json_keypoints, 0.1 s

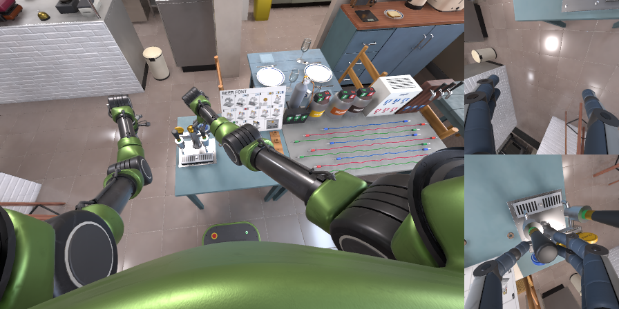R 647 98 1043, 4 28 -96, 13 95 29, 38, tips 0 -28 145, 12 27 147, -12 27 147. L 688 443 1044, 45 16 -88, -89 4 -45, 126, tips 0 75 145, 12 -74 147, -12 -74 147. Base. Head -6 63. Camera 99 -4 1816, 45 -5 -89, -10 -99 0
{"right": {"points": [641.9, 64.0, 1157.8, 643.4, 70.8, 1034.6, 650.7, 125.4, 1051.1], "thumb": [0.0, -27.9, 145.4], "index": [11.5, 26.7, 146.7], "middle": [-11.5, 26.7, 146.7]}, "left": {"points": [634.6, 423.2, 1149.6, 623.2, 445.6, 1011.4, 753.7, 439.9, 1076.9], "thumb": [0.0, 75.2, 145.4], "index": [11.5, -74.1, 146.5], "middle": [-11.5, -74.1, 146.5]}, "base": [0.0, 0.0, 0.000], "head": [-0.101, 1.100]}

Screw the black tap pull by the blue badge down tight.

{"right": {"points": [662.3, 69.3, 1157.5, 660.7, 74.8, 1034.2, 634.4, 123.5, 1050.2], "thumb": [0.0, -28.0, 145.3], "index": [11.5, 27.0, 146.7], "middle": [-11.5, 27.2, 146.6]}, "left": {"points": [634.6, 423.3, 1149.4, 623.3, 445.8, 1011.2, 753.7, 440.1, 1076.8]}, "head": [-0.104, 1.100]}
